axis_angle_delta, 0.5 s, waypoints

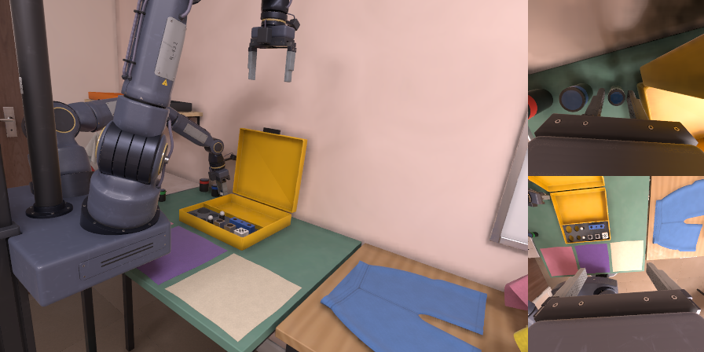R 434 -250 537, 0 0 -100, 0 -100 0, 110. L 700 154 38, 22 -8 -97, -34 -94 0, 40. Base. Camera -272 -771 502, 78 56 -27, 60 -79 8

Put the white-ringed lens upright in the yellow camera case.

right position: 0.0 0.0 0.0
left position: 0.0 0.0 0.1; rotation: 0.35 0.21 0.91 0.2; gripper: 3.7
base: 0.1 0.0 0.0
